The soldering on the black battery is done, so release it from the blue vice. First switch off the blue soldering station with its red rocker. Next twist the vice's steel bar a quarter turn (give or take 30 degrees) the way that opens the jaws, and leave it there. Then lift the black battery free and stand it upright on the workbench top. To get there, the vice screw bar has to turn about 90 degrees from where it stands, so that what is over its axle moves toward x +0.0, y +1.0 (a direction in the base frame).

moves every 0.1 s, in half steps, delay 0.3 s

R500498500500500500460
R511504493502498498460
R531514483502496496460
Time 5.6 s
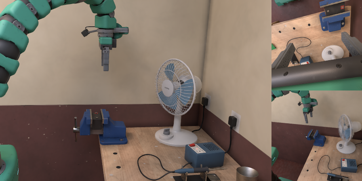C515 R471561560500600500482500598110e434489512

R556524473503492492460
R578534467507488487460
R587542459509486485460
R590544454509484483471
R593544458509484483500
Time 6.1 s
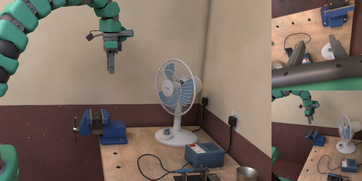C515 R482566555505600503476498597029e437490509

R593546456507484483500
R593544456507486483500
R593544456509486483500
R595544456509484483500
R595544458509484483500
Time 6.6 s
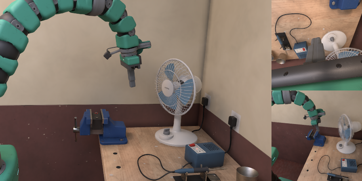C515 R506578543517598511463496593000e449494500

R593546458509484483500
R591546462509484483500
R592550468508484481500
R590556470509484483500
R589562479509484483500
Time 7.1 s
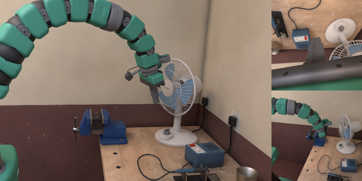C515 R531591532528594522449495586000e465502489

R587566489510484481500
R576570502510484481500
R567570514508484481500
R552560520507488483500
R534548519505492488500
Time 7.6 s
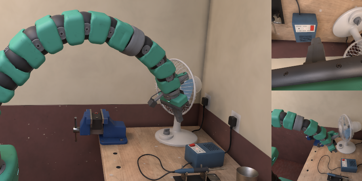C515 R556610527538586535435497576000e483519481

R515526515
R503512508502498496500
hold
hold
hold
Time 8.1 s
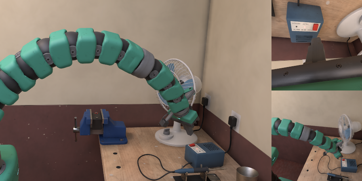C515 R563619531541582539431500573000e489532482

hold
hold
R498494500
hold
hold
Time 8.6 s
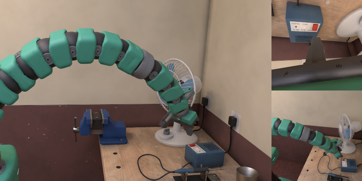C515 R563619531542582539431500572000e489532482

hold
R511512507
R521526514
R528540520500500502500
R526536518
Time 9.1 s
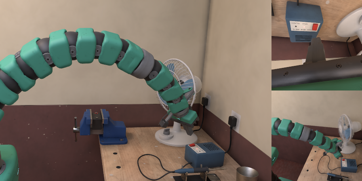C515 R564621531542582539431500573000e490532482

R515536513
R509528507
R502522500
R500520500
R496516498
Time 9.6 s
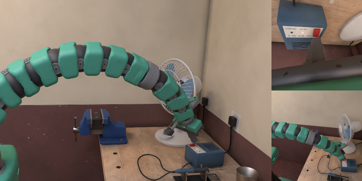C515 R569630535541582539431499572000e494544488

hold
R494516501
hold
R494512499
R487494493
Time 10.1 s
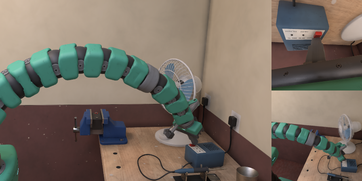C515 R569631535542581540431500573000e494545488

R479472490
R463440487498496502500
R445420489496492500532
R422432499492486503500
R411444512492482505500
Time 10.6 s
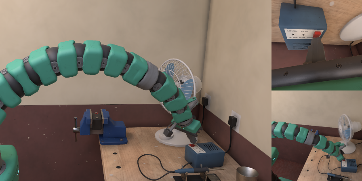C515 R564623533541582540430500571000e492538485

R397464521490480505500
R394476527490478505500
R392484531488476505500
R394484531488476505500
R390486533488474505500
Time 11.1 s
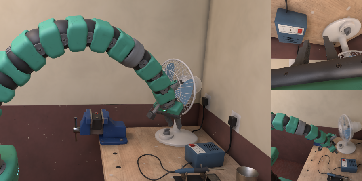C515 R542613537534585540420503560032e479520483

R392484533490474505500
R392486531490474505500
R392488531488476505500
R392486531488476505500
R390486531489476507500
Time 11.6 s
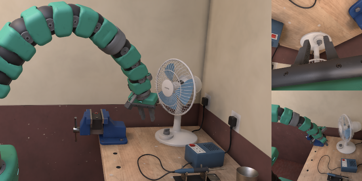C515 R512609547522590537408506539032e465511489

R390486529489476507500
R394486531490476505500
R394484531490476505500
R394484531490474505500
R394488531488476505500
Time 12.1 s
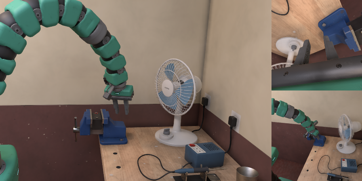C515 R484606555511594531402506518032e450504497

R392494529488476505500
R390504531490476505500
R394512529490476505500
R402522528490478505500
R410528524490480505500
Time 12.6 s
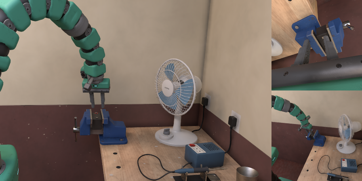C515 R459605563503597525400504498032e434500507

R429526518492484505500
R453518512494490504500
R476508506
R490502503500498502500
hold
